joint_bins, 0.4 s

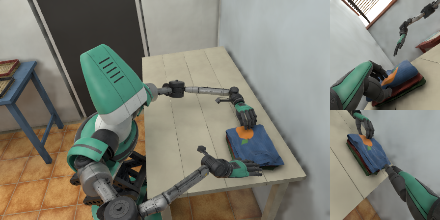R joints 118 42 -98 96 88 -48 12, 629 -63 885, 10 2 -99, 71 70 9, 30, tips 56 104 74, 26 143 97, 4 154 102, -17 145 97, -40 123 85. L joints 66 55 -43 65 149 -64 -87, 651 271 857, 31 -67 -68, -29 61 -74, 30, tips 15 -24 124, 21 -69 126, 4 -69 125, -13 -70 122, -28 -72 109. Torso joints 127. Base. Camera 606 -648 1751, -29 71 -65, 95 29 -11

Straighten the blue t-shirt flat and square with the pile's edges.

128 128 128 128 128 128 128 79 128 128 128 128 128 128 128 128 128 128 128 128 128 128 128 120 123 144 129 116 126 134 82 128 128 128 128 128 128 128 128 128 128 128 128 128 128 128 128 128 128 128
